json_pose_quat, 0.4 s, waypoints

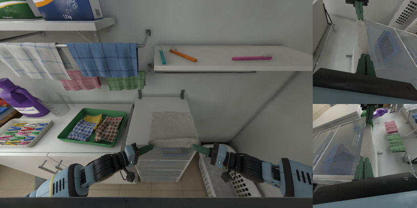R 382 -192 893, 51 83 -25, 12 21 97, 2. L 383 30 890, 50 -83 -24, -12 21 -97, 2. Base. Head 0 43. Camera 152 0 1397, 73 0 -68, 0 -100 0
{"right": {"position": [0.382, -0.192, 0.893], "rotation": [0.168, 0.212, 0.761, 0.590], "gripper": 0.002}, "left": {"position": [0.383, 0.030, 0.890], "rotation": [0.167, -0.210, 0.760, -0.592], "gripper": 0.002}, "base": [0.000, 0.000, 0.000], "head": [0.001, 0.749]}

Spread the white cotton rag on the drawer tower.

{"right": {"gripper": 0.018}, "left": {"position": [0.383, 0.031, 0.890], "rotation": [0.170, -0.213, 0.761, -0.589], "gripper": 0.000}, "head": [-0.002, 0.748]}
